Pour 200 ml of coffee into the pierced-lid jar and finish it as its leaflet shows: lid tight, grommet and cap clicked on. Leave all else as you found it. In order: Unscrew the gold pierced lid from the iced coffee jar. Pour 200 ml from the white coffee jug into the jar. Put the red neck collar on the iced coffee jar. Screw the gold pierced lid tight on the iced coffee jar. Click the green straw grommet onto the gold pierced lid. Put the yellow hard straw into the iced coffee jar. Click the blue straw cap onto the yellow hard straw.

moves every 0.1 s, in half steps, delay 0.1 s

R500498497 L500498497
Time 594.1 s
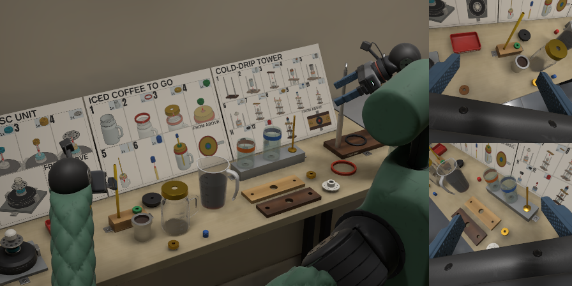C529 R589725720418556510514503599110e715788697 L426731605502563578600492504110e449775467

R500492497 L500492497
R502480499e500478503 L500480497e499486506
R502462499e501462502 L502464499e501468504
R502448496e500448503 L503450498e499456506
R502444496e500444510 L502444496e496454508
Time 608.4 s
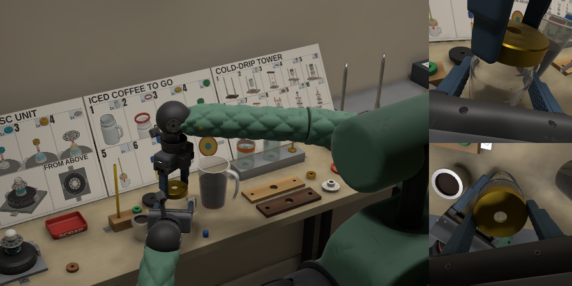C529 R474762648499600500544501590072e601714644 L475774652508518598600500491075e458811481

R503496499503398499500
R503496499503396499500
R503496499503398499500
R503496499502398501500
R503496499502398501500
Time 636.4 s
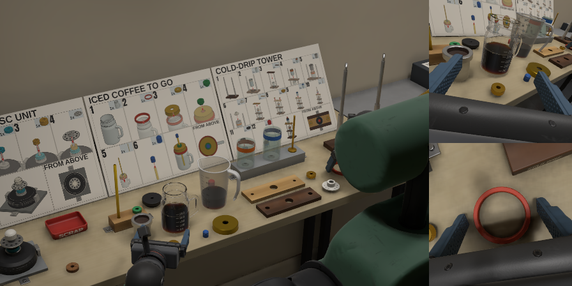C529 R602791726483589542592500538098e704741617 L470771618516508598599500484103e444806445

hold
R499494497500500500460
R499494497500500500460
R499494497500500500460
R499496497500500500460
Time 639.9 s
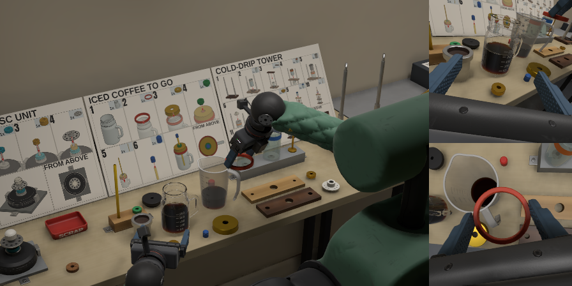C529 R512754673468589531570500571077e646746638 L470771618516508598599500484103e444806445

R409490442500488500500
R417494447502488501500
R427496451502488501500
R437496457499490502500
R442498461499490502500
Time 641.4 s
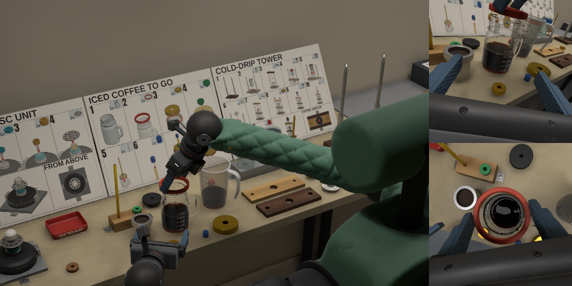C529 R473756648462589524554500584077e613748637 L469771618516508598599500484103e444806445

hold
R504496500
R506496502
hold
hold
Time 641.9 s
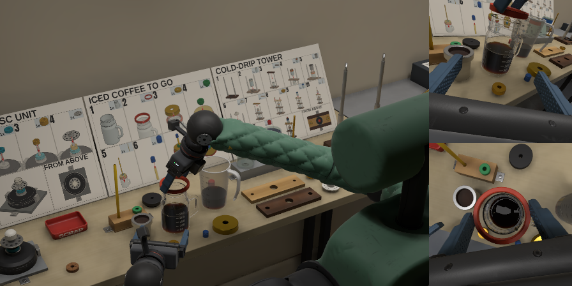C529 R474756649462589524554500584077e614748637 L469771618516508598599500484103e444806445

hold
R501502498
R500506500
R502512501
R502516501
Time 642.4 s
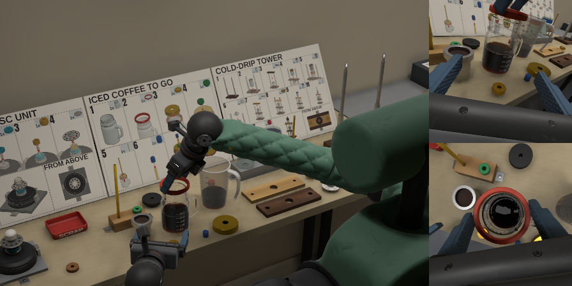C529 R473757649462589524554500584077e614749637 L469771618516508598599500484103e444806445

R503522499
R503524499
R503524499
R503518499
hold
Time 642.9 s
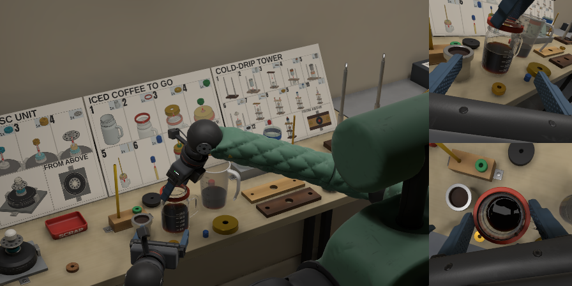C529 R473764649462589524554500584077e615752636 L469771618516508598599500484103e444806445

hold
hold
R503498499500500500514 L503498499500500500487
hold
hold
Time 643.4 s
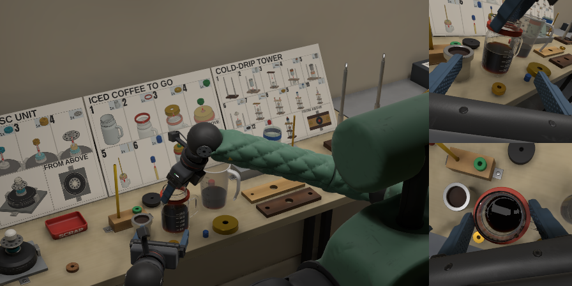C529 R473764649462589524554500584077e615752636 L469772618516508598599500484103e444806445

L503496499
hold
hold
hold
hold
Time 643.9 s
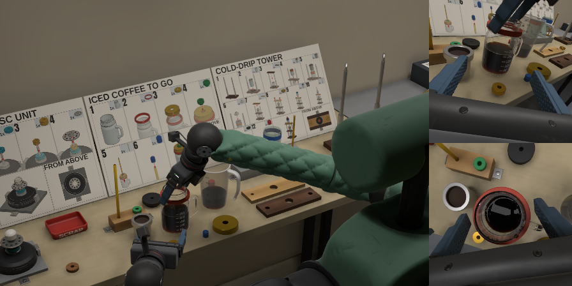C529 R473765649462589524554500584091e615752636 L469771618516508598599500484090e444806445

R501488498501494498500
R502472497502484497500
R504456498503476495500
R506448499504470493500
R511458498504466490500
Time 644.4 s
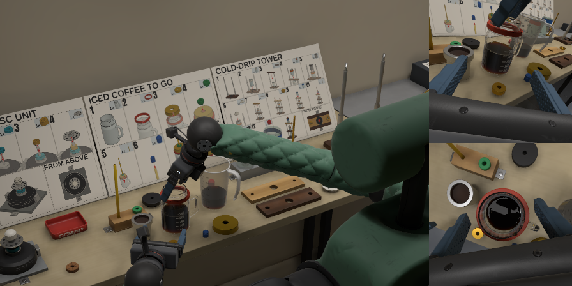C529 R473759649462590521543497590091e615746638 L469771618516508598599500484090e444806445

R518478497504464490500
R524496499505462492500
R526502500505462492500
R524504499504464490500
R525504497504464490500
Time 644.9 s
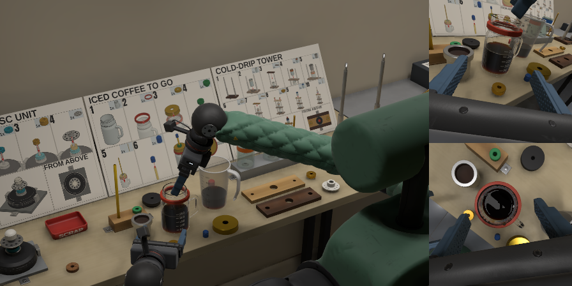C529 R477755648463592513513491599091e618742640 L469771618516508598599500484090e444806445

R527504498503464492500
R527504498505464492500
R526504500505464492500
R526504500504464490500
R526504500504464490500
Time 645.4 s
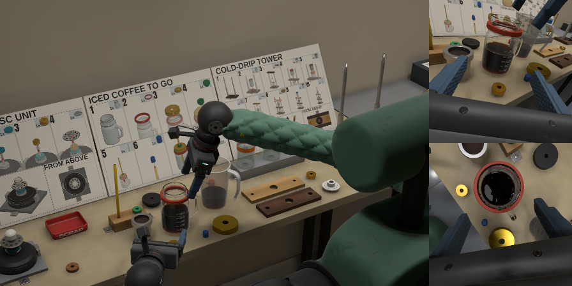C529 R484757648469595505476487596091e624738642 L469771618516508598599500484090e444806445

R526504500505464492500
R527504498505464492500
R527504498504464490500
R527506498504464490500
R526508500504464490500
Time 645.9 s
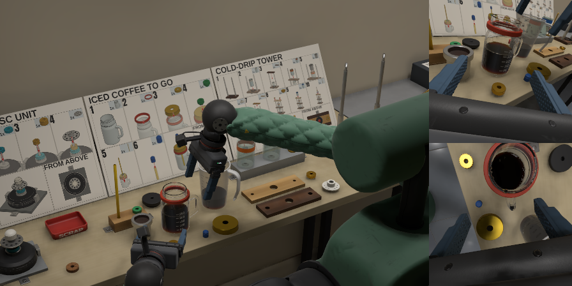C529 R491759648476597500444487582091e627734643 L469771618516508598599500484090e444806445

R526510500504464490500
R526512500505464492500
R527514498505464492500
R526514500504464490500
R528516501504464490500 L506496513497498501500
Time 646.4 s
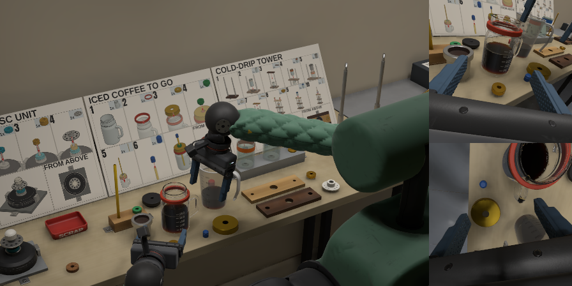C529 R497763649485599497420489559091e630732644 L469771618516508598599500484090e444806445

R528518501505464492500 L511496538493496500500
R528518501505464492500 L516496567489492502500
R527520503504464490500 L520496588486490503500e542524617
R525524502504464490500 L519502597487492501500
R525524502505464492500 L516506598
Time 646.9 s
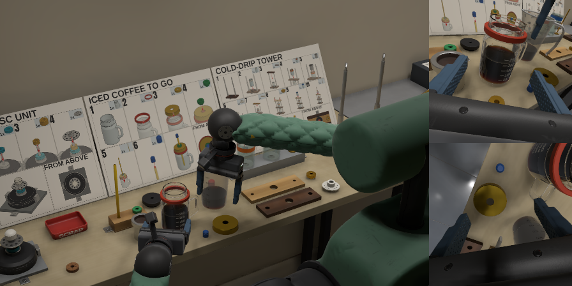C529 R504769649494600497404495528091e632731644 L473771633510517598599500490090e453811467

R524522499505468492500 L512510589497498501500
R520518499504474493500 L507510566
R513510499502484497500 L504504538
R506502499501492498500 L500500514
hold
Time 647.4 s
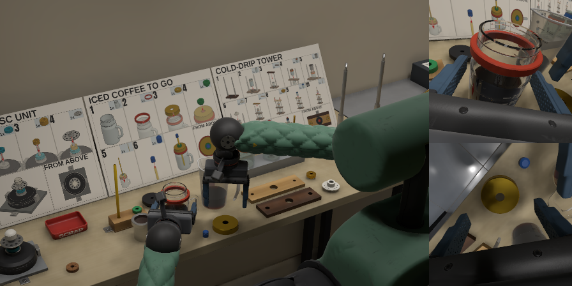C529 R509775650500600500400500505091e635730644 L475774652509519598600500491090e458811482

hold
hold
R499498497 L501496498
hold
R498498496
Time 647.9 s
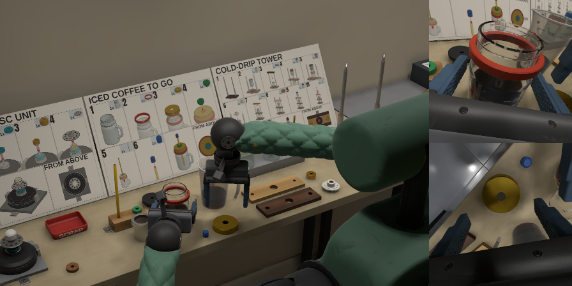C529 R509775650500600500400500505091e635730644 L475774652509519598600500491090e458811482

R496498495 L499496497
hold
hold
R501496498
R501500498 L501498498500500500460
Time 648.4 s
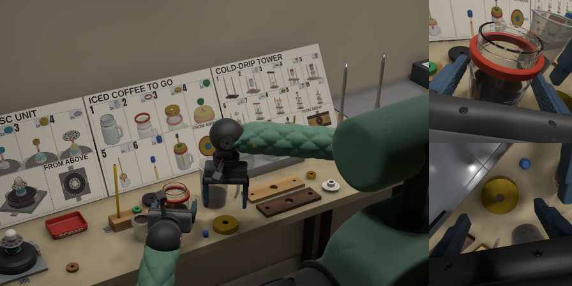C529 R508775650500600500400500505091e634730644 L475774652509519598600500491090e458811482

R501516498 L499498497500500500460
R501538498 L499496497500500500460
R501558498 L501496498500500500460
R501564498500502500500 L501496498500500500490
R502554497 L502496497500500500490
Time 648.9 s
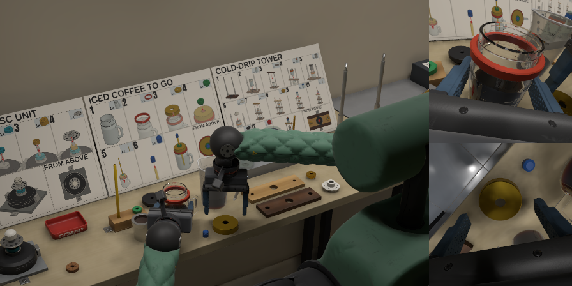C529 R509784650500600500400500505091e635735643 L475774652509519598600500491076e458811482

R500536496 L502496497500500500490
R499514497
hold
hold
hold
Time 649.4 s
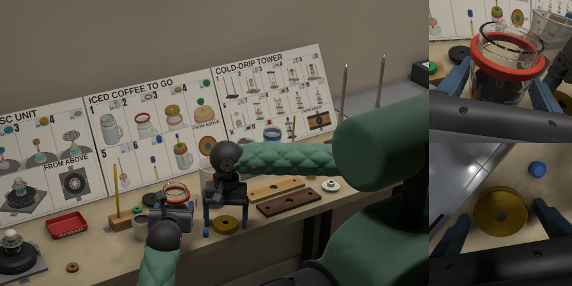C529 R509791650500600500400500506091e635737642 L475774651509519598600500491076e458811482

hold
hold
hold
R501496498
hold
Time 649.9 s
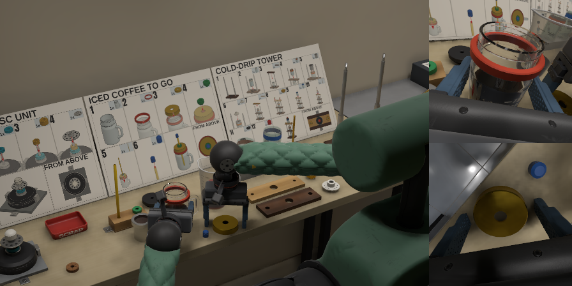C529 R509791650500600500400500506091e635737642 L475774651509519598600500491076e458811482

R501496498
hold
hold
R501496498500500500460
R501496498500500500460 L499496497
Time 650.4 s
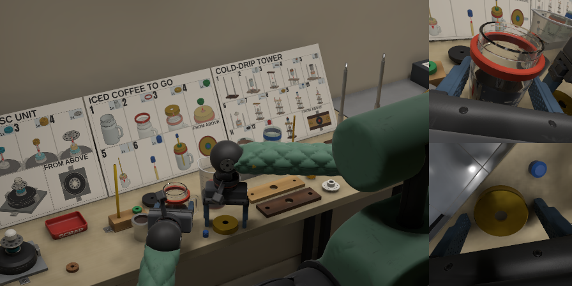C529 R509791650500600500400500506091e635737642 L475774651509519598600500491076e458811482

R501498498500500500460
R499498497500500500460
R499498497500500500490
R499498497500500500490
R501498498500500500490
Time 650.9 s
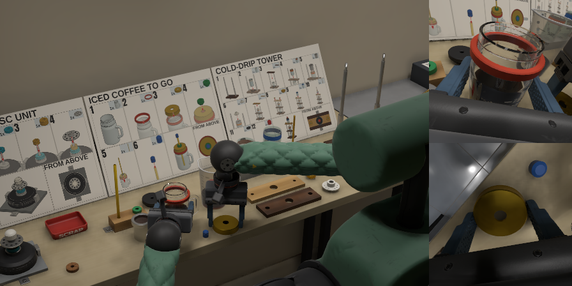C529 R509791650500600500400500506072e635737642 L475774651509519598600500491076e458811481

hold
hold
R499498497
hold
hold
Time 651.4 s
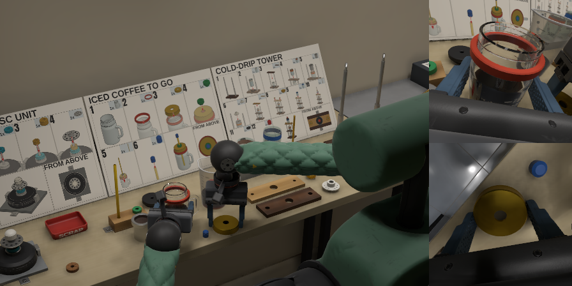C529 R509791650500600500400500506072e635737642 L475774651509519598600500491076e458811481

hold
R499474497500490500500
R497448498500478500500
R489430498500468500500
R483428496501464498500
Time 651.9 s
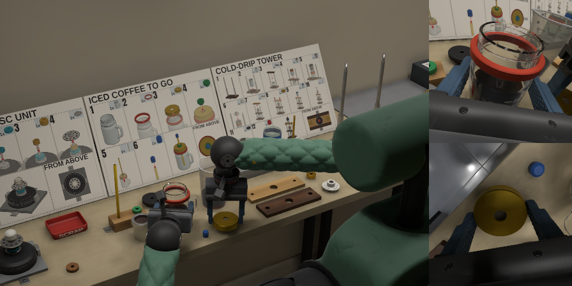C529 R509787650500600500400500498072e635735643 L475774651509519598600500491076e458811481

R476428497501462498500
R471430498500460500500
R467432496500460500500
R467434496500462500500
R469438497500462500500
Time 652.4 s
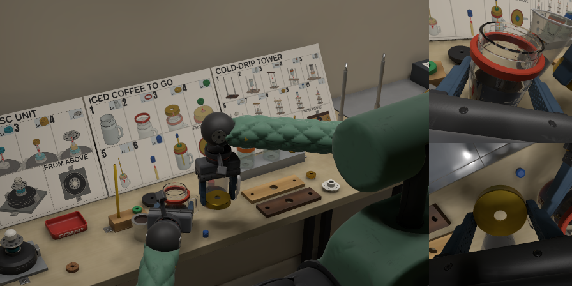C529 R501767649500600500408500461072e626723646 L475774651509519598600500491076e458811481

R464440496500460500500
R453450496500460500500
R444466495500464500500
R439480495500468500500
R439490495500470500500
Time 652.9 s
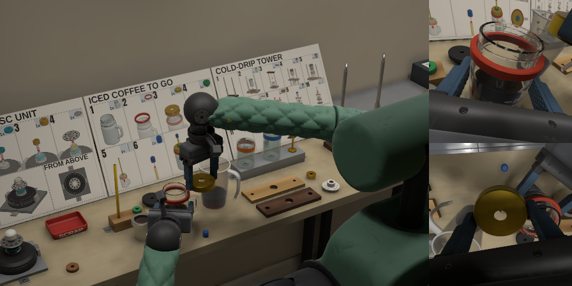C529 R489755649501600499427500432072e613716646 L475774651509519598600500491076e458811481

R441496496502474501500
R447498494502476501500
R460506496502478501500
R472512496500480500500
R487510499500488500500
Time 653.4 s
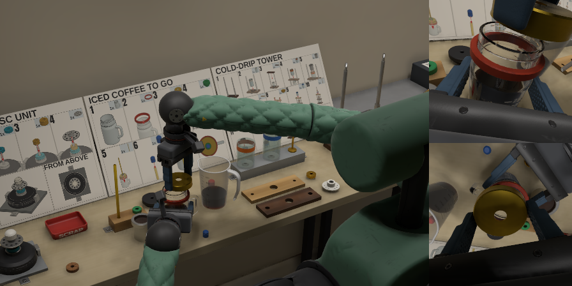C529 R476756648501600500443500418072e602715644 L475774651509519598600500491076e458811481

R497500498
hold
hold
hold
hold
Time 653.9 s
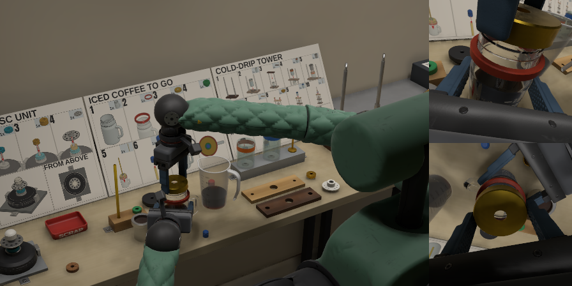C529 R474757648501600500448500415072e600715644 L475774651509519598600500491076e458811481

R501500498
R503504499
R503510499
R503512499
R501512498
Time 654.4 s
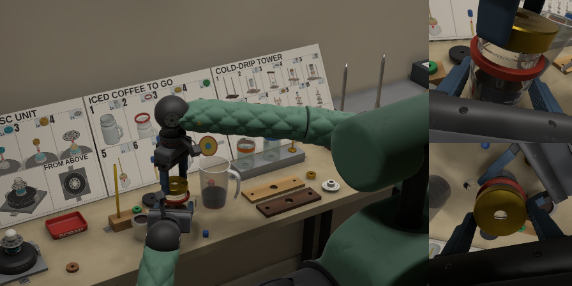C529 R474759648501600500448500415072e600716644 L475774651509519598600500491076e458811481

R501510498e487520494
R501506498
hold
hold
R503500499500544500500
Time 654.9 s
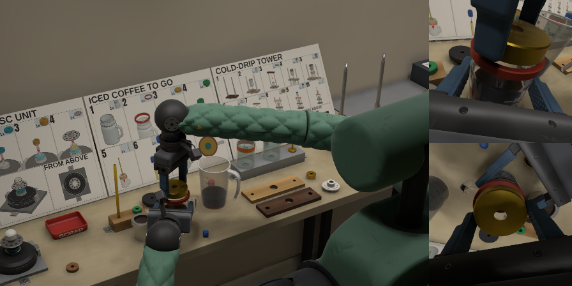C529 R474761648500600500448500415072e600718643 L475774651509519598600500491075e458811481

R503500499500586500500
R503500499500606500500
R503500499500608500500
R503500499500608500500
R501500498500608500500
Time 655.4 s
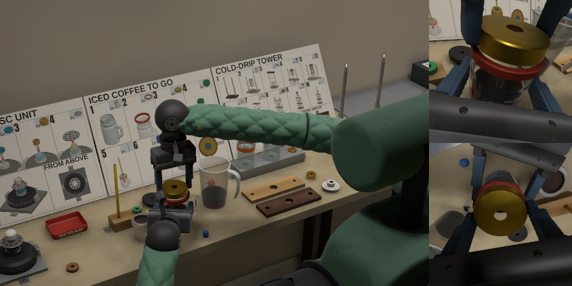C529 R474761648500600499405500468072e600721643 L475774651509519598600500491075e458811481

R501500498500608500500e487528491
R501500498500608500500
R500500500500608500500
R500498500499608502500
R501498498502610501500e490532489
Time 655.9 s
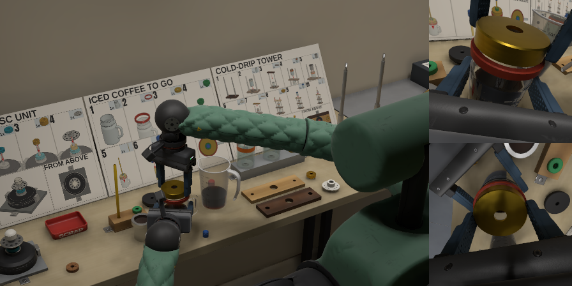C529 R474761648500600499420501560072e599726642 L474774651509519598600499491075e458811481

R501498498502608501500
R500498500500610500500
R500498500501610503500
R500498500502610501500
R500498500502608501500e485534486
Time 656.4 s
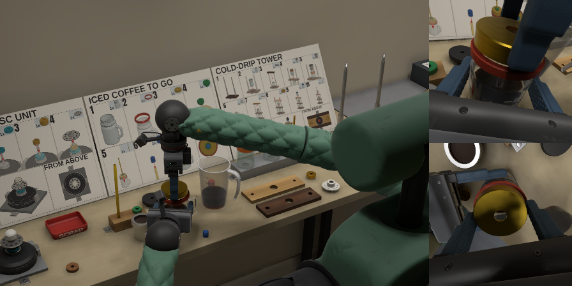C529 R474762648500600499506501600072e598732640 L474774651509519598600499491075e458811482

R500498500502610501500
R502498501502608501500
R502498501502608501500
R502496501502610501500
R502496501502610501500e479536482
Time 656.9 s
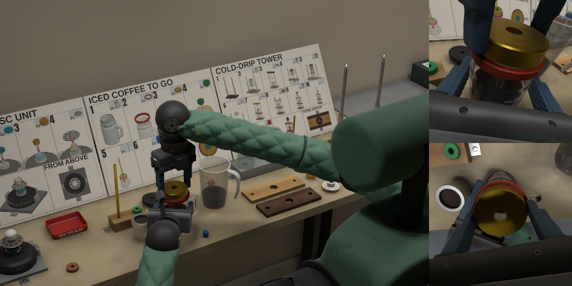C529 R474762648500600500591500542072e595741636 L474774652509519598600500491075e458811482

R502496501502608501500
R502496501502610501500
R502496501502606501500
R502496501500588500500e489504495
R502496501500568500500e499480509
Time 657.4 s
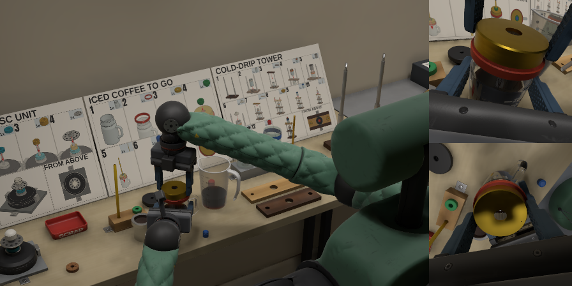C529 R474762648500600500591500459072e593748633 L475774652510519598599500490075e457810482

R502496501502542501500
hold
hold
hold
R498496499499526502500e499476509
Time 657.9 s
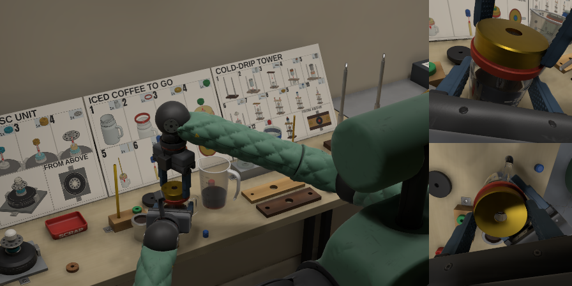C529 R475762648500600501576500435071e594746634 L475774651511519598599500489075e456810481

R498496499499542502500e506460516
R502496501502536501500
hold
hold
hold
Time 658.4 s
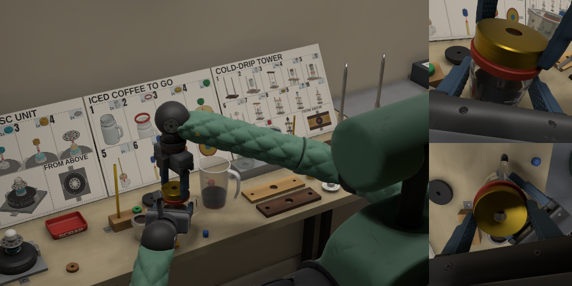C529 R474762648501600500566500425071e595740637 L475774651514519597599499486075e452808481

R499496502502514501519 L501496498502488501525
hold
hold
hold
hold
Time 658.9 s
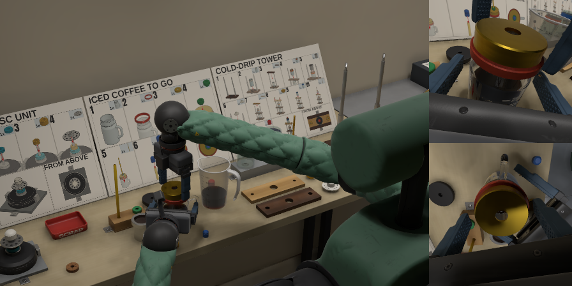C529 R474762649500600501562500422090e595740637 L475774651511519598599500489100e457811481

hold
L500498500
hold
R503488499500496500500e497482505 L501494484
R503470499502486501500e502454515 L498490458
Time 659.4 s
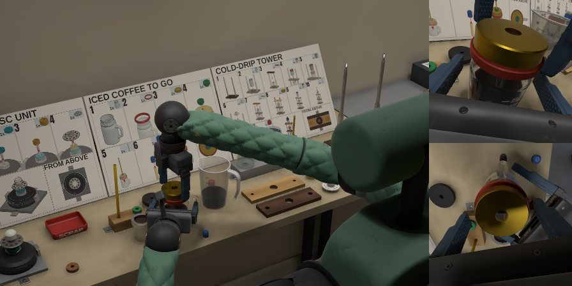C529 R474762649500600501561501421090e595740637 L475774651509518598600500491100e458811481

R503452499503474502500e504426524 L494482432
R501446498504466500500e505412525 L488472411500502500500
R497454501504464500500e503410521 L483462404502506501500e438474422
R491474504504462500500e494440510 L475454408503510499500
R487492506506462502500e487474501 L468444416506514499500
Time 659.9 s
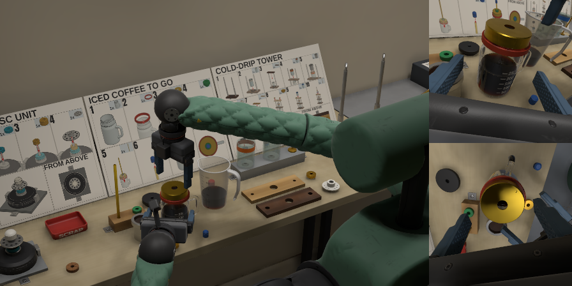C529 R473752649499600505580503440090e598718643 L471768631511518598599500489100e447808461

R485502505506462502500e485492498 L462436421507518497500
R488502504506462502500 L459432426508520498500
R488498504505462503500 L458430428508520498500
R490498505506462502500 L459428426508520498500
R490498505504464500500 L461432430507520500500e413380428
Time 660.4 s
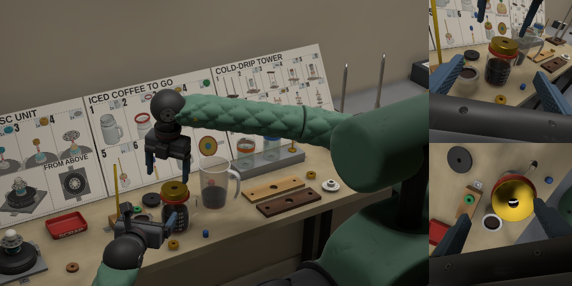C529 R469752650496600509596507471090e597716643 L461752611527512596596499473100e419782439

R488500504504462500500 L463436436507518500500e431390437
R487500506506462502500 L470448450506516499500e447408449
R487500506506464502500 L481462467504510498500e467438470
R487498506506462502500 L492478483
R486500503506462502500
